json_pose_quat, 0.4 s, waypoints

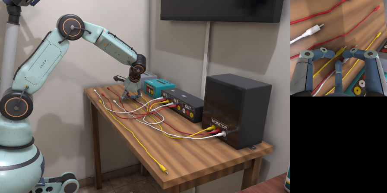R 520 121 17, 0 56 -83, 87 41 27, 23, tips 0 -19 133, 17 10 132, -17 10 132. Base. Camera 45 -1046 436, 42 85 -31, 90 -44 1
{"arm": {"position": [0.520, 0.121, 0.017], "rotation": [0.148, -0.481, -0.827, -0.250], "gripper": 0.023, "thumb": [0.000, -0.019, 0.133], "index": [0.017, 0.010, 0.132], "middle": [-0.017, 0.010, 0.132]}, "base": [0.000, 0.000, 0.000]}

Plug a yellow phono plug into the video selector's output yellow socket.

{"arm": {"position": [0.520, 0.122, 0.008], "rotation": [0.150, -0.478, -0.828, -0.252], "index": [0.017, 0.009, 0.133]}}
